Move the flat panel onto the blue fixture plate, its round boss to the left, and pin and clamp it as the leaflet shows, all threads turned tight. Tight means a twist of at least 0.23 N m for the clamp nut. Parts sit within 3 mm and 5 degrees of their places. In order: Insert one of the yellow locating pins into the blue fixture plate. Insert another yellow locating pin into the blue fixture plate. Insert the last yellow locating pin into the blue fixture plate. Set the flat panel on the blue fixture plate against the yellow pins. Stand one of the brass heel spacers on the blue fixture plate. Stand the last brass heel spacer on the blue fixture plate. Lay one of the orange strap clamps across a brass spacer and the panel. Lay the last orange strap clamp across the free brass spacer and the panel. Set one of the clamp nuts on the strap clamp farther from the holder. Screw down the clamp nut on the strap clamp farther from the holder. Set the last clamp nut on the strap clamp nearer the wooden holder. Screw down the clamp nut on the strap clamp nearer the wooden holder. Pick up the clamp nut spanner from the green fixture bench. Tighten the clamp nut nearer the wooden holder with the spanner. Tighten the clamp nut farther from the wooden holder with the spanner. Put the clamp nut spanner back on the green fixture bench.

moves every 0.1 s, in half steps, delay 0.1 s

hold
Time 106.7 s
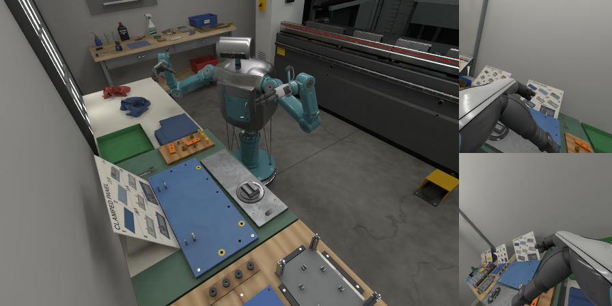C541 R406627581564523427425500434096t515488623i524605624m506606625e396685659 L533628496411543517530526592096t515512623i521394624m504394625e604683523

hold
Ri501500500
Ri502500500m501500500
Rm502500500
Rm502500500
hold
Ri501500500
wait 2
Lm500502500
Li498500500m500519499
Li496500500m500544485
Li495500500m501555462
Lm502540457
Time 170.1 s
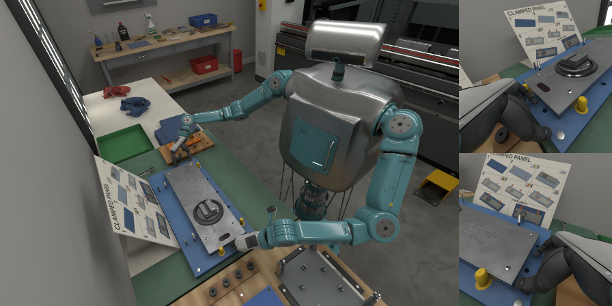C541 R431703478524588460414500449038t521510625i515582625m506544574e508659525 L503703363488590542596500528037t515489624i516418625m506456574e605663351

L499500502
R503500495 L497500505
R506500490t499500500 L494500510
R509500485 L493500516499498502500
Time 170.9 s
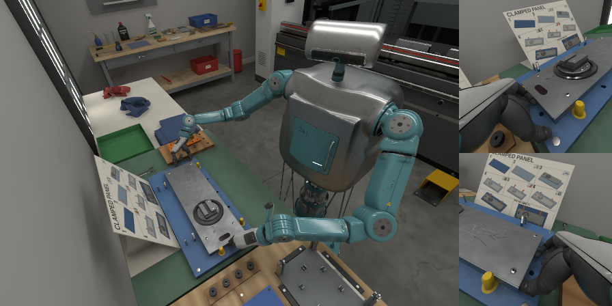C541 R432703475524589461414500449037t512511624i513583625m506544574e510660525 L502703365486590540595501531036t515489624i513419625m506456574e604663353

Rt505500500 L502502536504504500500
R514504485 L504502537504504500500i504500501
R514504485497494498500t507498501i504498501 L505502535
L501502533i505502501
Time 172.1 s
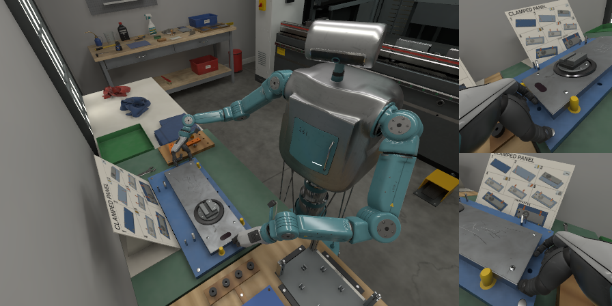C541 R432703476524589461415500447038t517510624i517582625m506544574e509659525 L505703366486590540595500532036t516489624i518420625m506456574e608665353

R501500503t504499501 L509500493i499497500
R497500505i500499501 L505500491i498497500
R495500509t501499501i498501501
R495500509t500499500i497503500 Lt500501500
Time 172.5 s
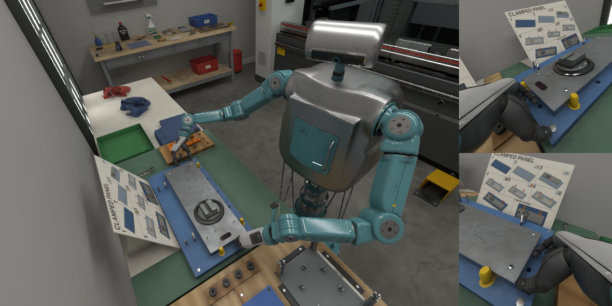C541 R432703477525588461416500446037t521510625i519579626m506544574e509659525 L507703365486590541595500531036t515489624i516418626m506456574e609665352

Rt495501500i497503500
Rt494502499
Ri499501500
hold
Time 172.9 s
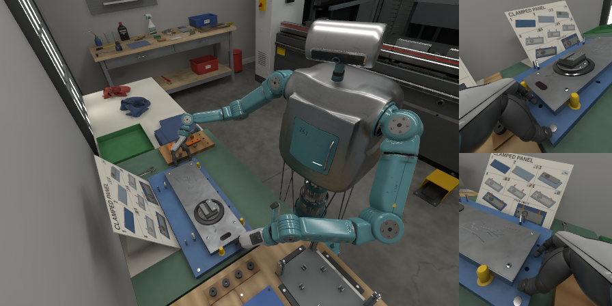C541 R431703478525588461416500446037t516511625i515582626m506544574e508658525 L507703365486590541595500531037t515489624i515418626m506456574e609665352

R500494500 L500496500
R500484500 L500486500
R500472500500502500500t500506500i500495499 L500474500
R501460503500504500500t500511500i500490499 L500466500
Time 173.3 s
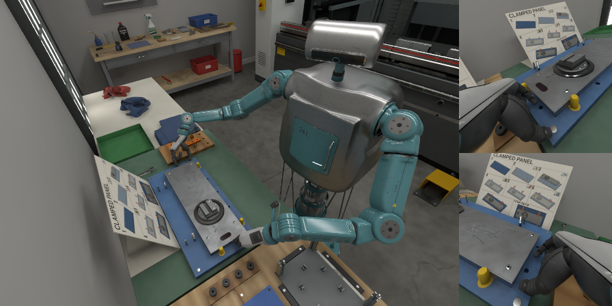C541 R431701478525589461416500446037t515511624i515582626m506544574e508658525 L507701365486590541595500531037t515489624i515418626m506456574e609664351

R500456519500518500500t500504500i500497500 L502458501
R498460546502540501500t501509499i501492499m500500498 L504452500
R498472566504560500500t500501500i500497500m500500501e557510553 L516442500503496499500
R498482578506576501500t500503500i500496500m500500501e565518543 L536432498504492500500
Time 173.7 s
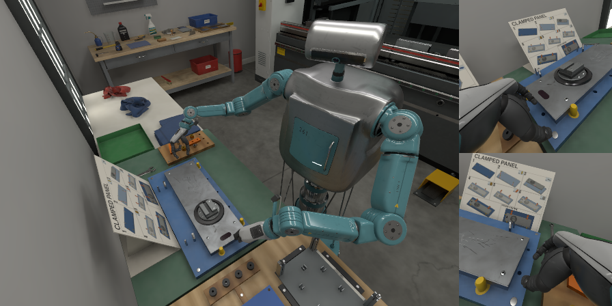C541 R430692486514589457405500470021t516522624i516572625m506544573e515658535 L508690365486590542595500532037t515489624i515418626m506456574e610662348

R499490581506586501500t500503500i500497500m500500501e563526523 L555426498506490501500
R498494582506588501500t500511498i501489498m500500497e552530503 L568420496506488501500
R494500576505578499500t500501500i500499500m500500499 L571422498506488501500
R494506564505560499500t499497501i499503501m500500501 L566432499506488501500
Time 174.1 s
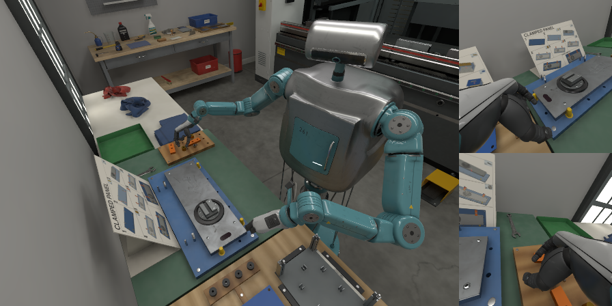C541 R429691501490591459403500523013t516527623i516566624m506543573e525662538 L519676365481588543592500539037t515489624i515418626m506456574e617660344

R496510546504538498500 L554446499506490501500
R498512527503522499500 L544460501504494500500
R499510513503510499500t500499500 L535472500
R500506504501504498500 L523484500
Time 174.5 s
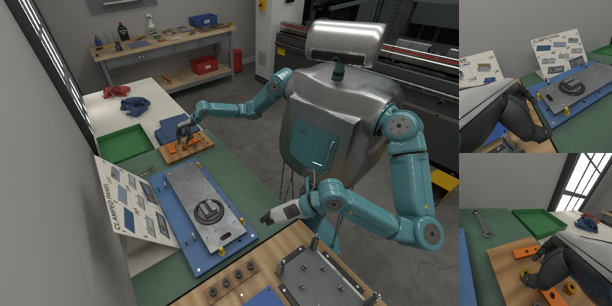C541 R428692510481592465412500547020t515523625i515571625m506543574e528665535 L530665365478587545590500544037t515489624i515418626m506456574e626657341

L514494499501498498500
R498502499500500500500
L500500500500500500500
hold
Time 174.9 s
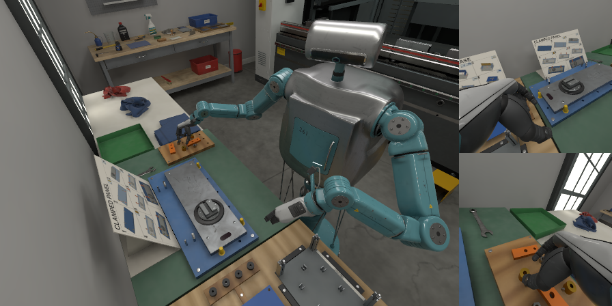C541 R428693510481592465412500548020t515522624i515571625m506543574e527665535 L533664364478587545589500545037t515489624i515418626m506456574e629656340

hold
R502500501
R502500504 B500500501
R504500509500502500500 B500500503
R506500513 B501500505
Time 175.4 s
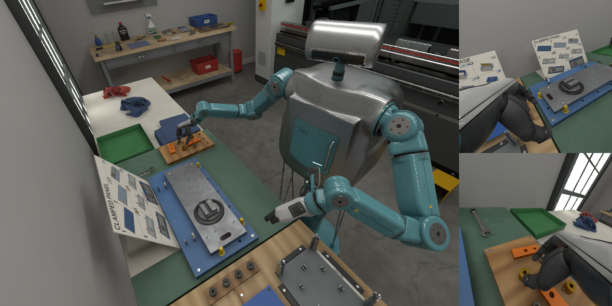C541 R428693510481592465412500548020t515522624i515571625m506543574e528666535 L533664364478587545589500545037t515489624i515418626m506456574e629656340

R509500520500504500500 B501499508
R511500525500504500500 B501499510
R512500530500504500500 B501499511
R515500534500506500500 B502500513
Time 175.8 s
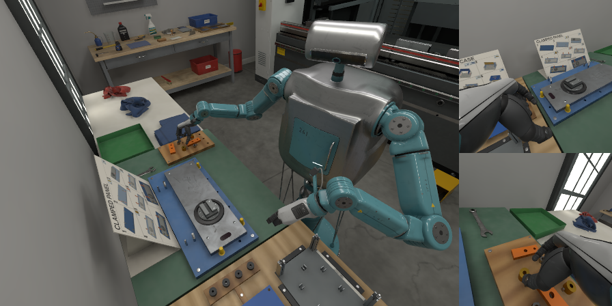C541 R428693510481592465412500548020t515522624i515571625m506543574e528666535 L534664363477587544588500547037t515489624i515418626m506456574e631656340

R519500539500506500500 B502500515
R521500543500508500500 B502499517
R521500547500508500500 B503499518
R522502553500508500500 B503499520
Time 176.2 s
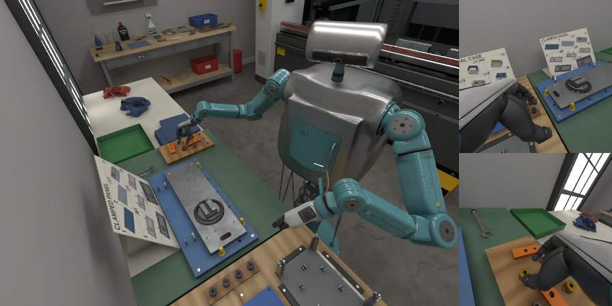C541 R428693510481592465412500548020t515522624i515571625m506543574e528666534 L538664359474587543586500552037t515489624i515418626m506456574e635656341

R524502554501508498500 B503499521
R526500555501510498500 B503499522
R526500558500510500500 B503499522
R527500560500510500500 B503499523
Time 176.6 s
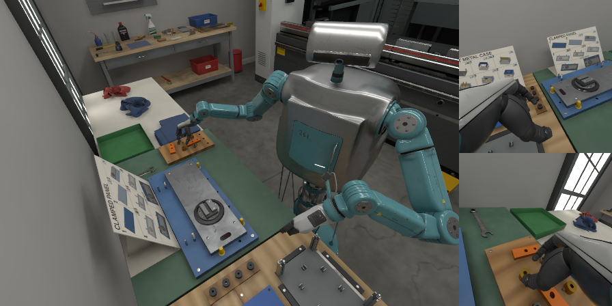C541 R428693510481592465412500548020t515522624i515571625m506543574e528666532 L543664354472587541582500557037t515489624i515418626m506456574e641656343

R527500560500510500500e536494521 B503499523
R529500561500510500500 Le503494495 B503499523
R529500561500510500500 B503499524
R527500560500510500500 B503499524
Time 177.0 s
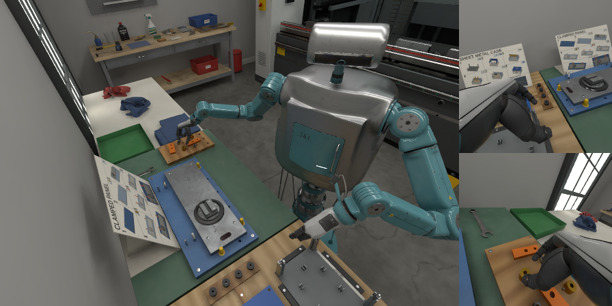C541 R428693510481592465412500548020t515522624i515571625m506543574e529665530 L549664350469587539578500563037t515489624i515418626m506456574e648656345

R525500559500510500500 B503499523
R524500558500508500500 B503499522
R525500557503508499500 B502499521
R525502552501508498500 B502499520
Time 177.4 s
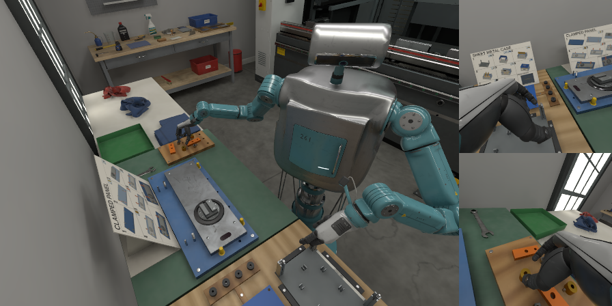C541 R428693510481592465412500547020t515522624i515571625m506543574e529664527 L556664346466587537573500569037t515489624i515418626m506456574e656655349

R524502549500508500500 B502499519
R519500546500508500500 B503499518
R518500541500508500500 B502499516
R515500537500506500500 B502499514
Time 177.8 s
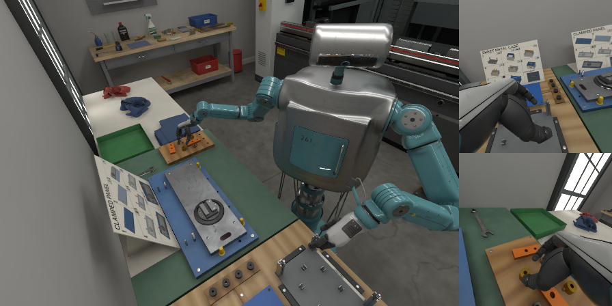C541 R428693510481592465412500547020t515522624i515571625m506543574e530663525 L560664343464587535569500572037t515489624i515418626m506456574e659655351

R515500534500506500500 B502500512
R511500528 B501500511
R511500521500504500500 B501499509
R509500517 B501499506
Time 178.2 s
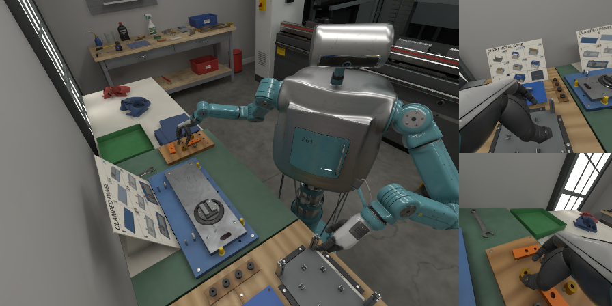C541 R428693509481592465412500547020t515522624i515571625m506543574e530663523 L564664341463587534567500575037t515489624i515418626m506456574e663655353

R505500512 B501500504
R501500505
hold
hold
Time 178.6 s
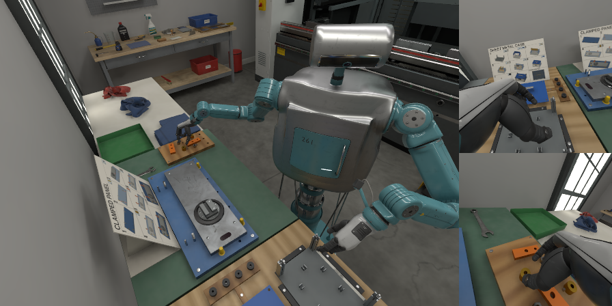C541 R428693510481592465412500547020t515522624i515571625m506543574e530662523 L565664341462587533566500575037t515489624i515418626m506456574e664655354

hold
hold
hold
R499506497
R497512493
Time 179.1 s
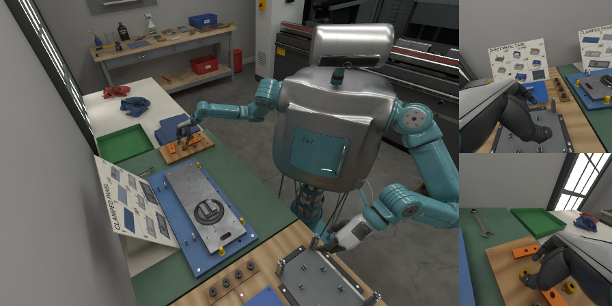C541 R428693510481592465412500547020t515522624i515571625m506543574e530662523 L565664341462587533566500575037t515489624i515418626m506456574e664655354

R497524493
R496532495
R498534496
R499530497t500503500i500497500
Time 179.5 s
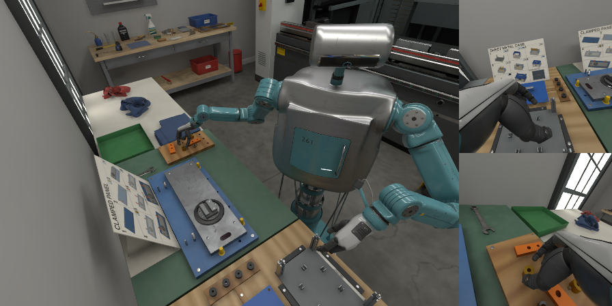C541 R427698509482592465412500547020t515522624i515571625m506543574e530664521 L565664341463587533566500575037t515489624i515418626m506456574e664655354

R500522500502502501500t500505500i500495500
R502514501t500505500i500494500
Rt500505500i500494500
Rt500504500i500494500
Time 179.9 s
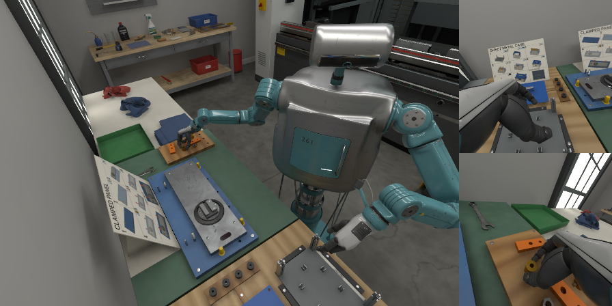C541 R427702508481592466412500548013t515527624i515566626m506543574e531666519 L565664341463587533566500575037t515489624i515418626m506456574e664655354

Rt500504500i500494500
Rt500503499i500495499
Rt501509497i502490496m500500497
R500502500t502515495i503485494
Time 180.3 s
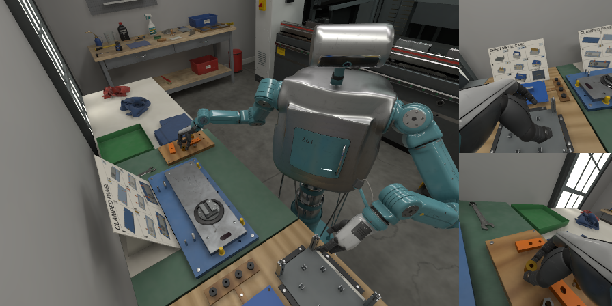C541 R427702509481592466412500548010t515528625i515563626m506543574e531666519 L565664341463587533566500575037t515489624i515418626m506456574e664655354

Rt501516495m500500497
Rm500500497
Rt501516496m500500497
R500494500m500500497
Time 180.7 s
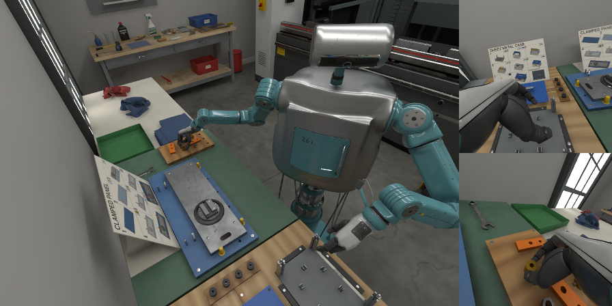C541 R427703509481592466412500548009t515529624i516562625m506544570e531666519 L565664341463587533566500575037t515489624i515418626m506456574e664655354

R500482500m500500497
R500470496
R502458489m500500497
R505456468
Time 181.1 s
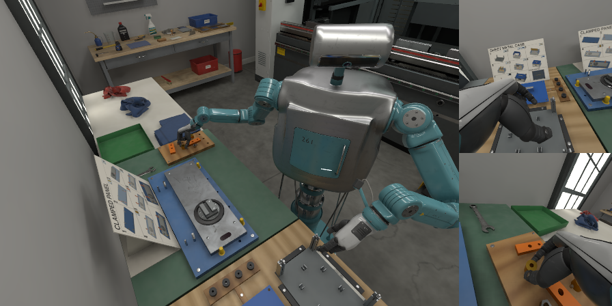C541 R427698508481592466412500548009t515530624i516562625m506544567e530665520 L564664341463587533566500575037t515489624i515418626m506456574e664655354

R510460436498498499500i502485495m500500497
R514468406
R517474385
R519480374500498500500t502515495m500501499
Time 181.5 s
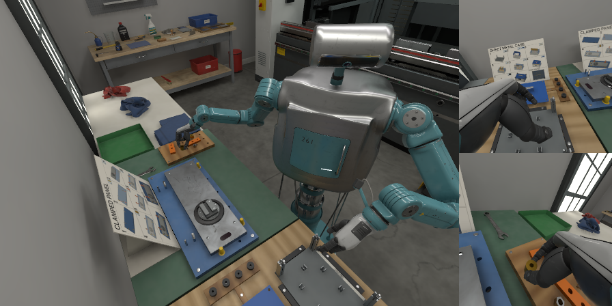C541 R429690493481592465412500547009t515530624i516562625m506544564e529666518 L565664341463587533566500575037t515489624i515418626m506456574e664655354

R521482371e470522461
R521486371498496499500
R520488372
R520490372
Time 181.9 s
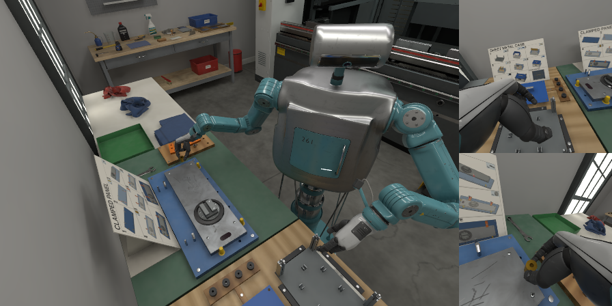C541 R434687466482592465411500546009t515530624i516562625m506545563e523671509 L565664341463587533566500575037t515489624i515418626m506456574e664655354

R521490371498496499500
R521492371e451514429
R519492370498496499500
R521494371
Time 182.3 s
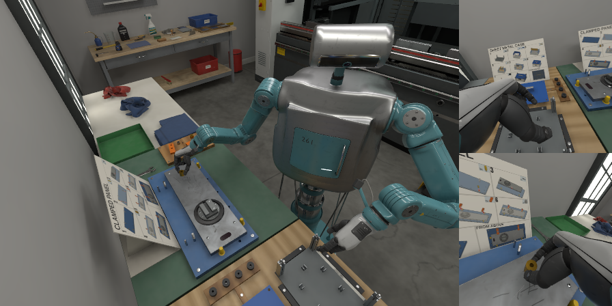C541 R438685439483592464410500545009t516530624i516562625m506545563e514676495 L565664341463587533566500575037t515489624i515418626m506456574e664655354

R521496371
R521498371498496499500
R521498371
R522500373e484492402
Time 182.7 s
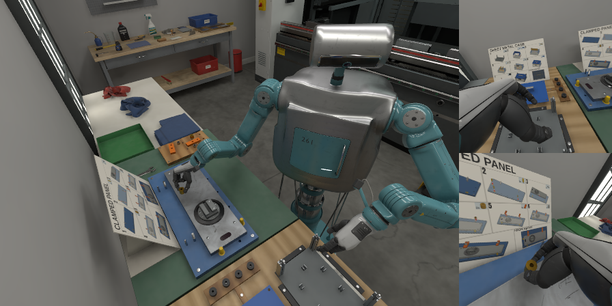C541 R443685412484592463410501543009t516530624i516562625m506545563e507678476 L565664341463587533566500575037t515489624i515418626m506456574e664655354

R521502375500498500500
R520504384498496499500
R516506398
R514508418
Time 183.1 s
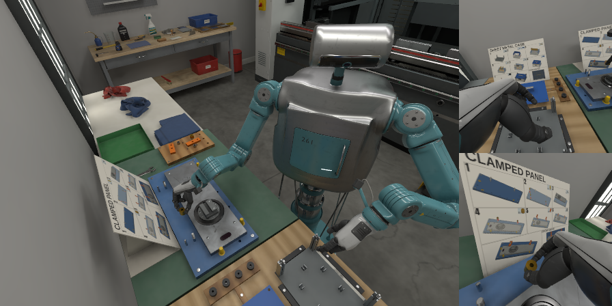C541 R447685387485592463409502541009t516530624i516562625m506545563e505675455 L564664341463587533566500575037t515489624i515418626m506456574e664655354

R511510434
R509510454e500488469
R506510471e494490487
R501506487e492494498
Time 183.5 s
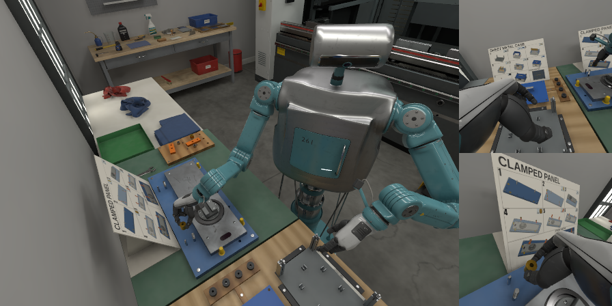C541 R449687374485591463409502541009t516530624i516562625m506545563e506672444 L565664341463587533566500575037t515489624i515418626m506456574e664655354

R500504496
hold
hold
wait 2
R502502492
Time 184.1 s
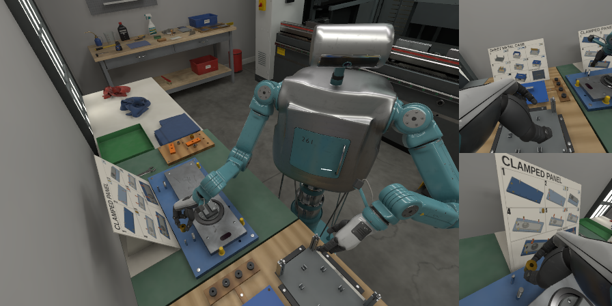C541 R449688373485591462409502541009t516530624i516562625m506545563e505672444 L565664341463587533566500575037t515489624i515418626m506456574e664655354

R504504481502500501500
R506510466e493488480
R507516460501500503500e486484480
R506520471501500503500e491490488
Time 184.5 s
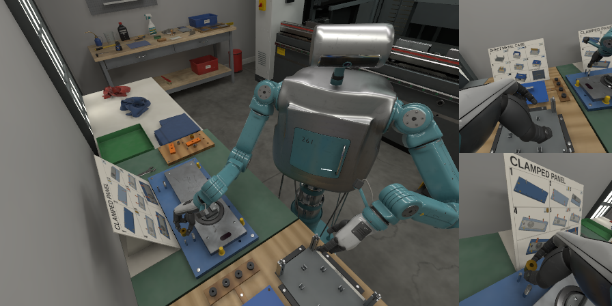C541 R450690368484592463409501541009t516530624i516562625m506545563e505670441 L565664341463587533566500575037t515489624i515418626m506456574e664655354

R504522486
R501524494
R501526498
R500526500
